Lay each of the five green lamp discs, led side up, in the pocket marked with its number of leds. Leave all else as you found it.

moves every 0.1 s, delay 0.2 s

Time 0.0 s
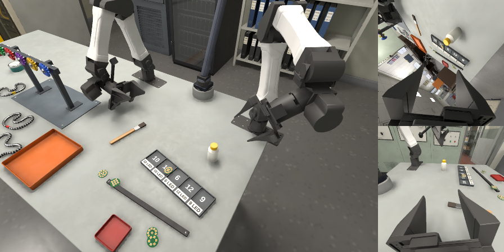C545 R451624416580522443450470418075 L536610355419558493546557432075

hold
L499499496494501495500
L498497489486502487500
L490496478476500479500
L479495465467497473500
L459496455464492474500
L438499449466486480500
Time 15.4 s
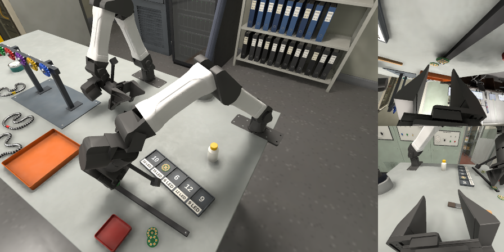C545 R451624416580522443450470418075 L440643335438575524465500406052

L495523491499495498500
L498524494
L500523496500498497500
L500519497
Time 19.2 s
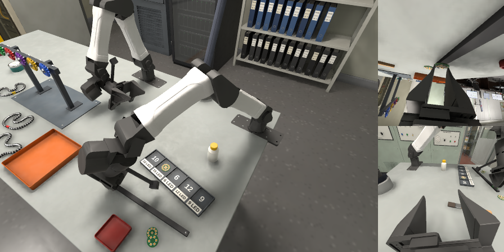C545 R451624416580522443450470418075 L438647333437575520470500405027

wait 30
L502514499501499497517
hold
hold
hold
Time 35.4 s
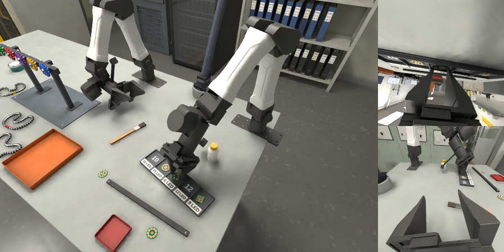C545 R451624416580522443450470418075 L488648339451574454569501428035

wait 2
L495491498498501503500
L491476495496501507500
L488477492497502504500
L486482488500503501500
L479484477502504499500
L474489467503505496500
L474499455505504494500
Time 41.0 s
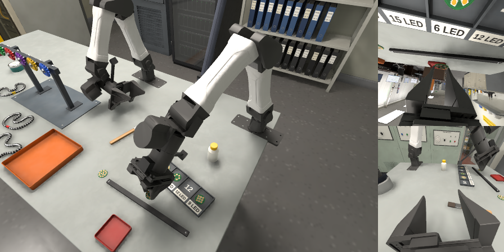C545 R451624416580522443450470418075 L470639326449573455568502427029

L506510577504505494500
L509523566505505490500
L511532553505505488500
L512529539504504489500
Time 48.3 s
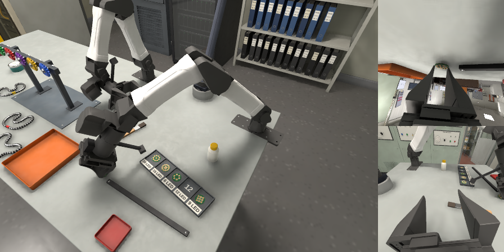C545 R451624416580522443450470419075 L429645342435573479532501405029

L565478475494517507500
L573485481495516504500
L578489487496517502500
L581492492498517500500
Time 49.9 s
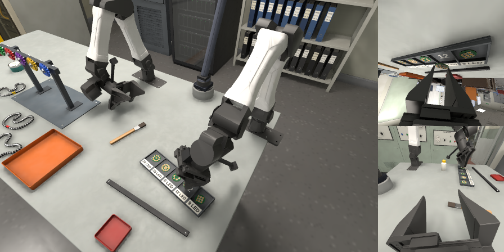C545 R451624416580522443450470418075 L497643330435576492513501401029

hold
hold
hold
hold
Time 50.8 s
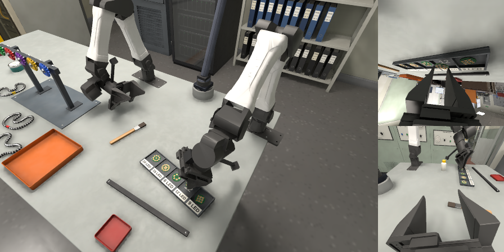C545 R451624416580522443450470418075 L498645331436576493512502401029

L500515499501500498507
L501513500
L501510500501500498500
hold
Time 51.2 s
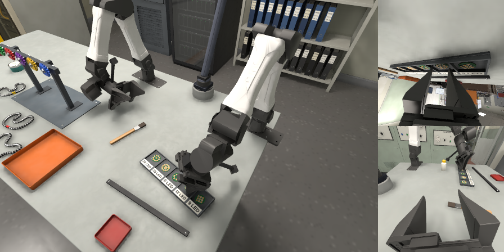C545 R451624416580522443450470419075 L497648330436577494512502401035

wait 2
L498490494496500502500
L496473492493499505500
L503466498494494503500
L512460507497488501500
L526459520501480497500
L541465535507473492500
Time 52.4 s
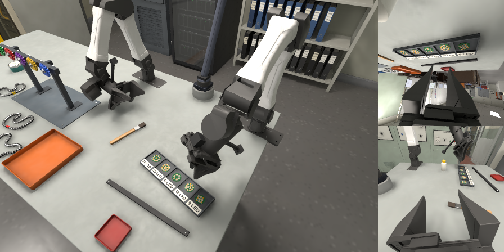C545 R451624416579522443450470419075 L505630336438575478532499405042

L513488515504491496500
L503504508505497495500
L499508503
hold
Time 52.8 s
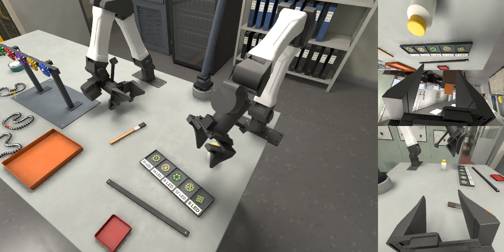C545 R451624416580522443450470418075 L510625342443578474542500409075

L497503499
hold
hold
hold
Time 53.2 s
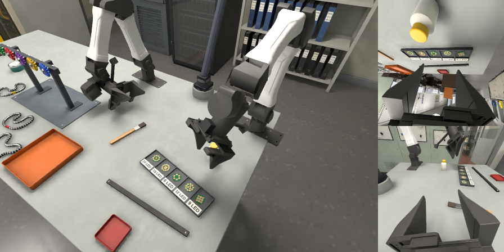C545 R451624416579522443450470419075 L510627342445580476542502409075

hold
hold
hold
hold
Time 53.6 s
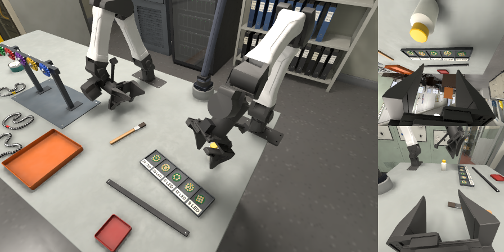C545 R451624416579522443450470419075 L510627342445580476542502409075

hold
hold
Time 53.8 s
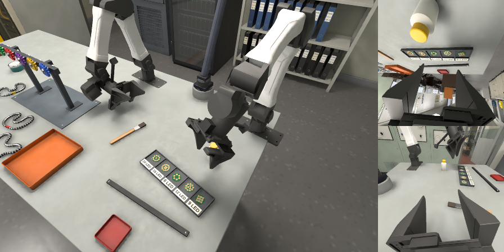C545 R451624416579522443450470419075 L510627342445580476542502409075

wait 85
L498498499500500499500
hold
hold
hold
hold
hold
hold
hold
hold
hold
hold
hold
hold
hold
hold
hold
hold
hold
hold
hold
hold
hold
hold
hold
hold
hold
hold
hold
hold
hold
hold
hold
hold
hold
hold
hold
hold
hold
hold
hold
hold
hold
hold
hold
hold
hold
hold
hold
hold
hold
hold
hold
hold
hold
hold
hold
hold
done
